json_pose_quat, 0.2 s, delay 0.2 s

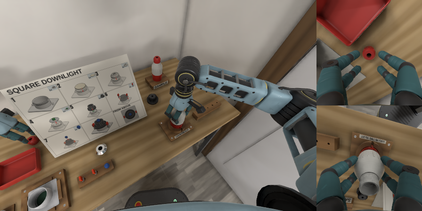R 420 -121 861, 0 0 -100, -63 78 0, 43, tips 19 -29 131, 19 30 131, -19 29 131, -19 -29 131. L 406 517 824, 0 0 -100, 33 94 0, 35, tips 18 26 131, 19 -26 131, -19 -26 131, -19 26 131. Base. Head -6 53. Camera 127 -6 1323, 60 -6 -80, -10 -99 0
{"right": {"position": [0.420, -0.121, 0.861], "rotation": [0.000, 0.333, -0.943, -0.001], "gripper": 0.043, "thumb": [0.019, -0.029, 0.131], "index": [0.019, 0.030, 0.131], "middle": [-0.019, 0.029, 0.131], "ring": [-0.019, -0.029, 0.131]}, "left": {"position": [0.406, 0.517, 0.824], "rotation": [0.001, -0.167, -0.986, 0.000], "gripper": 0.035, "thumb": [0.018, 0.026, 0.131], "index": [0.019, -0.026, 0.131], "middle": [-0.019, -0.026, 0.131], "ring": [-0.019, 0.026, 0.131]}, "base": [0.000, 0.000, 0.000], "head": [-0.100, 0.919]}

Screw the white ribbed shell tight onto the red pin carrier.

{"right": {"position": [0.420, -0.121, 0.859], "rotation": [0.000, -0.052, -0.999, 0.001], "gripper": 0.028, "thumb": [0.019, -0.014, 0.127], "index": [0.021, 0.005, 0.124], "middle": [-0.017, 0.005, 0.124], "ring": [-0.017, -0.005, 0.124]}, "left": {"index": [0.019, -0.025, 0.131]}}
